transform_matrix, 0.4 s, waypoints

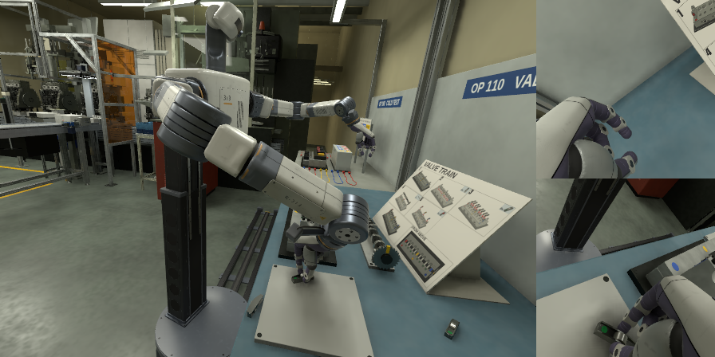R 514 -244 887, 0 -1 -100, -72 69 -1, 2, tips 15 35 125, 16 60 126, 6 44 74, -10 40 66, -21 39 60. L 545 420 1103, 0 0 -100, -95 -30 0, 0, tips 16 -48 121, 21 -80 125, 6 -43 74, -10 -40 66, -22 -39 59. Base. Camera 638 -746 1270, -41 87 -28, 89 45 7
right matrix: -0.690 -0.724 0.002 0.514 -0.724 0.690 -0.007 -0.244 0.004 -0.006 -1.000 0.887; gripper: 0.002; thumb: 0.015 0.035 0.125; index: 0.016 0.060 0.126; middle: 0.006 0.044 0.074; ring: -0.010 0.040 0.066; little: -0.021 0.039 0.060
left matrix: 0.297 -0.955 0.000 0.545 -0.955 -0.297 -0.002 0.420 0.002 0.001 -1.000 1.103; gripper: 0.000; thumb: 0.016 -0.048 0.121; index: 0.021 -0.080 0.125; middle: 0.006 -0.043 0.074; ring: -0.010 -0.040 0.066; little: -0.022 -0.039 0.059
base: 0.000 0.000 0.000

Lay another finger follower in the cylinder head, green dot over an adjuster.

right matrix: -0.703 -0.712 0.000 0.514 -0.712 0.703 -0.007 -0.243 0.005 -0.005 -1.000 0.913; gripper: 0.000; thumb: 0.017 0.046 0.121; index: 0.018 0.048 0.121; middle: 0.006 0.044 0.069; ring: -0.010 0.040 0.061; little: -0.020 0.040 0.056
left index: 0.021 -0.081 0.125; middle: 0.006 -0.043 0.075; little: -0.021 -0.039 0.059
